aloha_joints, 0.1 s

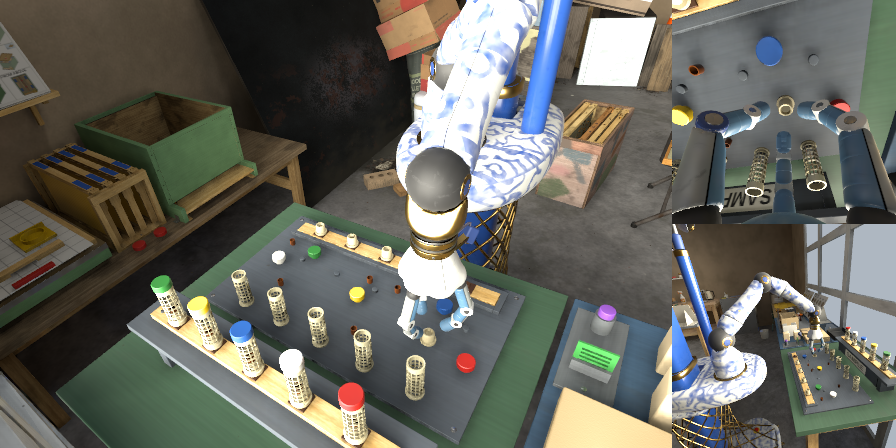R joints -40 46 -29 92 27 50 -48, 540 170 48, -1 -1 -100, 67 74 -1, 35, tips 0 -26 147, 22 12 147, -22 12 146. Torso joints 518. Base. Camera 946 337 566, -62 -50 -60, -57 82 -9
[-0.693, 0.798, -0.511, 1.598, 0.468, 0.880, -0.830, 0.24, 0.000, -0.026, 0.147, 0.022, 0.012, 0.147, -0.022, 0.012, 0.146, 0.518, 0.000, 0.000, 0.000]

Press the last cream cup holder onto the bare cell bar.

[-0.692, 0.797, -0.509, 1.603, 0.471, 0.872, -0.832, 0.23, 0.000, -0.024, 0.147, 0.020, 0.012, 0.147, -0.021, 0.012, 0.146, 0.518, 0.000, 0.000, 0.000]
